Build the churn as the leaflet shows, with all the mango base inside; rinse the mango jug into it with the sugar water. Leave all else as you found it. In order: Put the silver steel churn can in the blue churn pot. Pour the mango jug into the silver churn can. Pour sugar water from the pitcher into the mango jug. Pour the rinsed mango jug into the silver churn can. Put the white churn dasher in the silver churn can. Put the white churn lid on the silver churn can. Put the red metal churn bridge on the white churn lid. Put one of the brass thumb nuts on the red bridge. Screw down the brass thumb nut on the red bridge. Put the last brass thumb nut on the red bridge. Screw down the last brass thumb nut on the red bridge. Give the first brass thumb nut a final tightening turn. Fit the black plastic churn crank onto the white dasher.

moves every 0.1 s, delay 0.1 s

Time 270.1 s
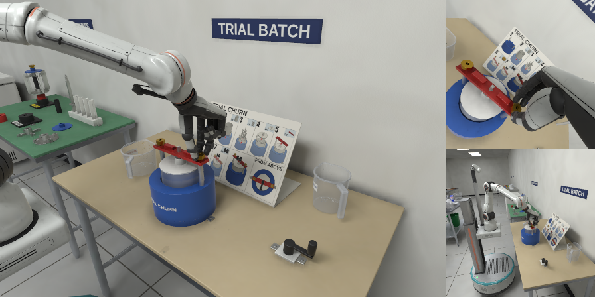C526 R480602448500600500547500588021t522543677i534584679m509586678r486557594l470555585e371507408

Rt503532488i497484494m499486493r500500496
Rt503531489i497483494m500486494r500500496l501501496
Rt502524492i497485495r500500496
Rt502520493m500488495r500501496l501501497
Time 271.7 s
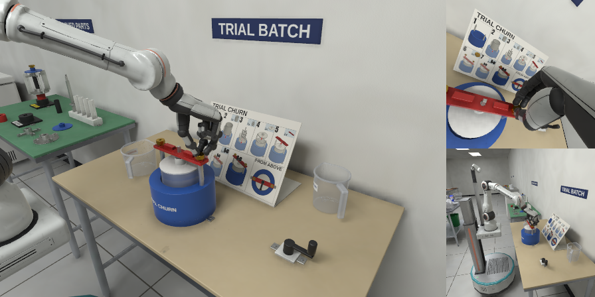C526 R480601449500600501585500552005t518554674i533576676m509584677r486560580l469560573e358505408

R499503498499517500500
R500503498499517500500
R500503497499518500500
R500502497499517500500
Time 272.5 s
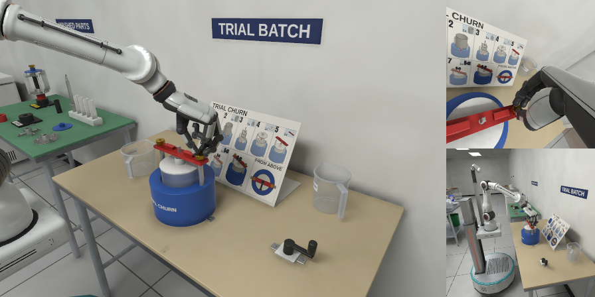C526 R480601449500600501598500518004t515555673i533575676m509585677r486560580l469560573e355504408

Rt509517494i499496498m499488495l501500501
Rt507502499i500507501m500499498r500499505l500500503
Rt506484503i501516502m500511500r500497511l502496507
Rt506478503i503522502m501514500l502495508
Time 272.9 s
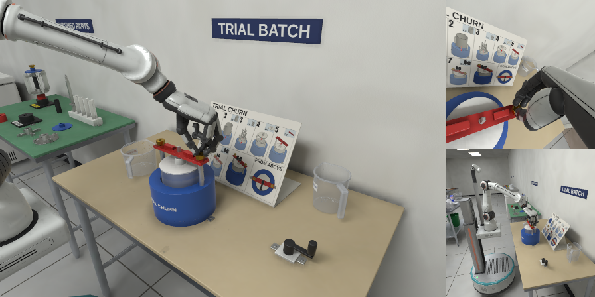C526 R480601449500600501598500518005t517555673i533578676m508584676r486559583l469559574e355504408

Rt504475504i501522502m500515502r500499504l501497508
R498503500t502479502i500512501m500507501r500500503
Rt500494501i499504501r500500503l500500502
Rt499502500l500500502
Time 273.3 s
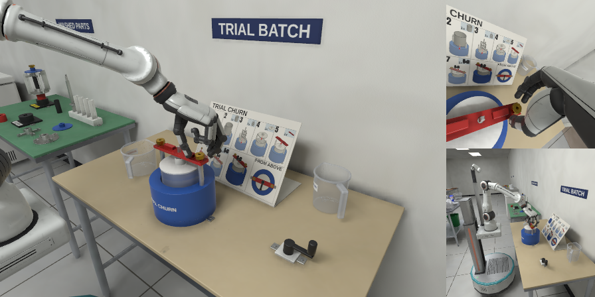C526 R480602448500600500599500517050t522529677i534601678m509600678r486557591l470555583e355504408

Ri500499500r500500502
hold
hold
R499500500500493500500
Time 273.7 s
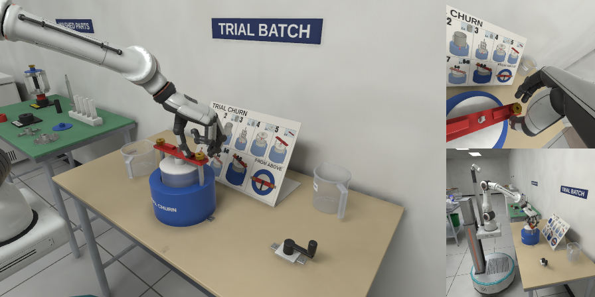C526 R480602449500600500599500517046t521532677i534600678m509600678r486557594l470555585e355504408

R499500499500486500500
R500499498500484500500
R500499498500483500500
R500499499501482500500
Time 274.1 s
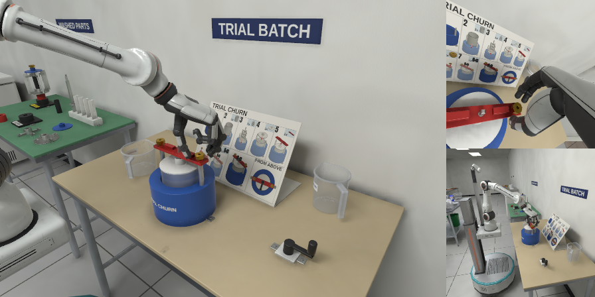C526 R480602448500600499593500536046t521532677i534600678m509600678r486557594l470555585e356504408

R500499499501483500500
R500499499501483500500
R500500499501483501500
R500499499501483501500
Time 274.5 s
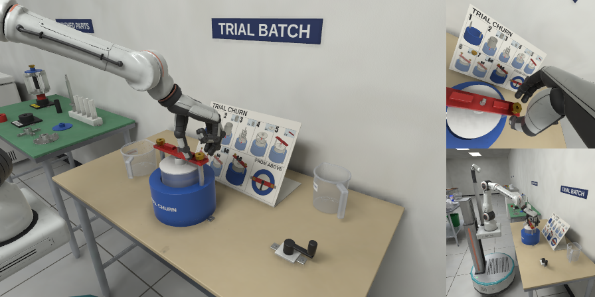C526 R480602448500600500580500560046t521532677i534600678m509600678r486557594l470555585e361505408

R500500499501483500500
R500499500501483500500
R500500499500483500500
R499500499500484501500
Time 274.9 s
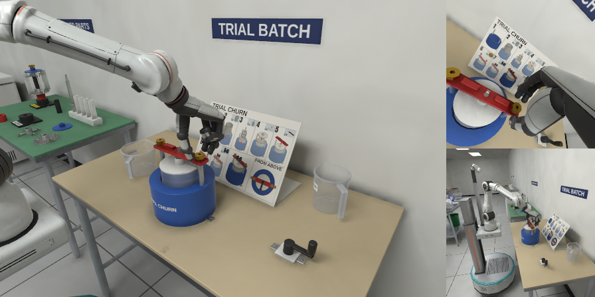C526 R480602448500600500562500579046t521532677i534600678m509600678r486557594l470555585e367506408

R499500499501486501500
R500499500501491500500
hold
R499499500
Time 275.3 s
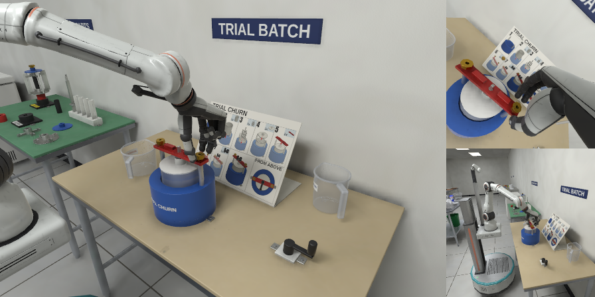C526 R480602448500600501547499588046t521532677i534600678m509600678r486557594l470555585e371507408

hold
hold
hold
Rt500505500i500494500m500495500
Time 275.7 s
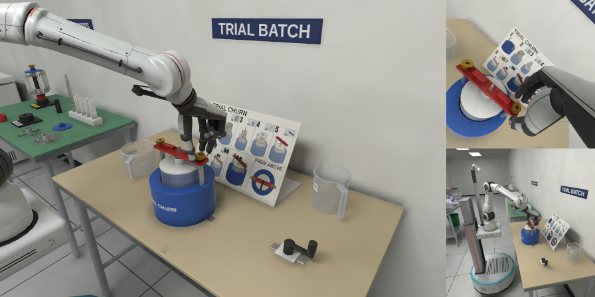C526 R480602448500600501547499588046t521532677i534600678m509600678r486557594l470555585e371507408

hold
Rt500505500i500494500m500495500
Rt500505500i500494500m500495500
Rt500505500i500494500m500495500
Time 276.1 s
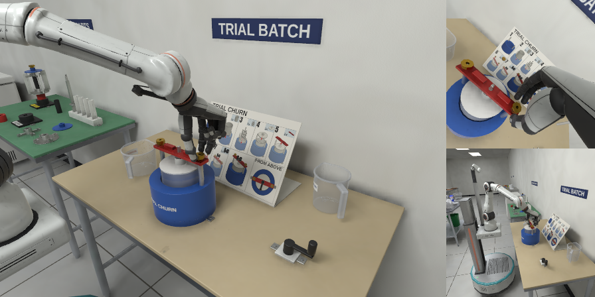C526 R480602448500600501547499588035t521538677i534594678m509595678r486557594l470555585e371507408

Rt500505500i500494500m500495500
Rt500505500i500494500m500495500
Rt500505500i500499500m500495500
Rt500505500m500495500
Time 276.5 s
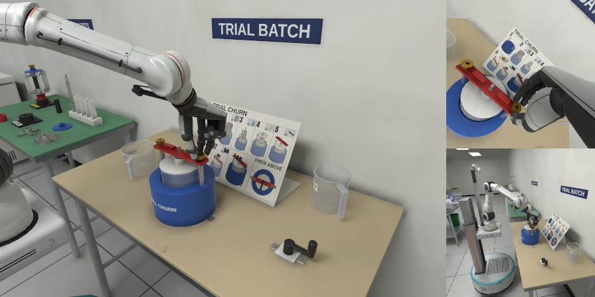C526 R480602448500600501547499588023t522544677i534588679m509588678r486557594l470555585e371507408

Rt500500499m500495500
Rt500502499i499497499m500499499
Rt501513496i498491497m500495497r500500498l500501498
Rt502524493i498487496m500491495r500500496l501501496
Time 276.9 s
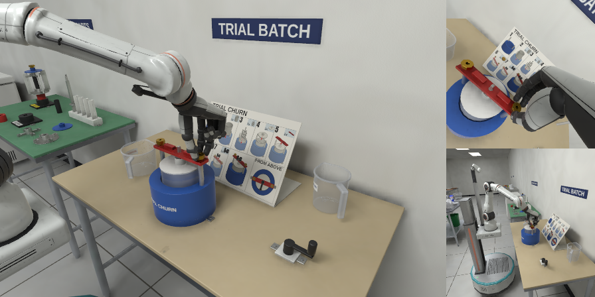C526 R480602448500600501547499588021t522544677i534588678m509586678r486557594l470555585e371507408

Rt502524493m500490496r500500496
Ri498488496r500500496l501501496
Rt502517495i498490497m499492497r500500496l501501496
Rt501511497i498493498m499495498r500500496
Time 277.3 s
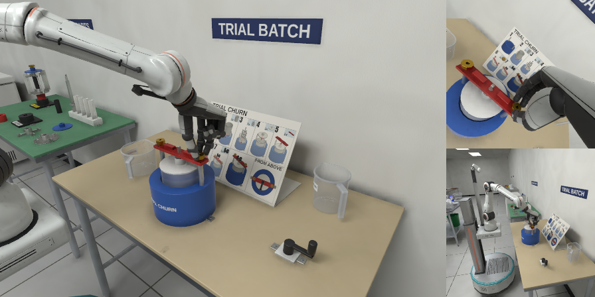C526 R480601448500600501547499588015t521549676i534586678m509585678r486557589l470557580e371507408

Rt501504499i499497500m500497499r499501496l500501497
Rt501501500i500499500r499502498l500500499
R499504499499504500500t501502500m500497499r499501500
R499504499499511500500t501504499i500498499m500497498
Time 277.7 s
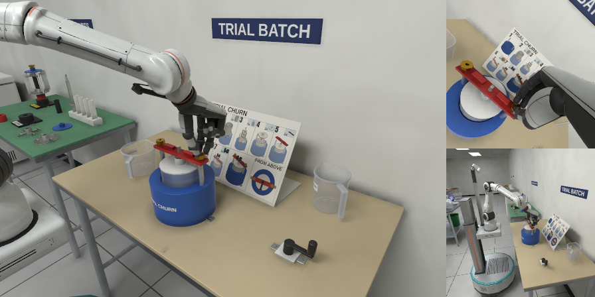C526 R480601448500600501548499588006t522555674i533582677m509583677r486558585l470558577e370507408

R498504499500515500500m500496498
R499504499500517500500t502505498i499498499
R499504500499517500500
R499504500499517500500t503507498i499498500m499494498r500501500
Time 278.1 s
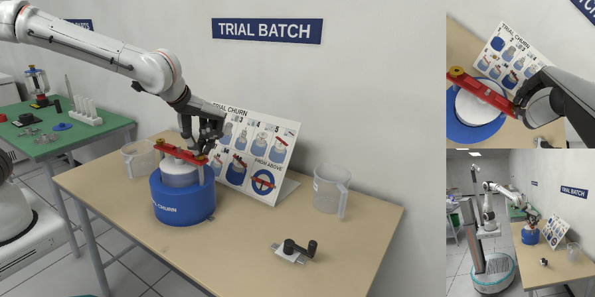C526 R480601448500600501567499575005t519555674i533580676m509584677r486558585l470557577e364505408

R498504499499517500500t504509497i499498500m499494497r500501499
R499504499499517500500
R499504499499518500500t505510497i499497500m500493497l500500499
R499504499499518500500t506511496i499497499r500501499
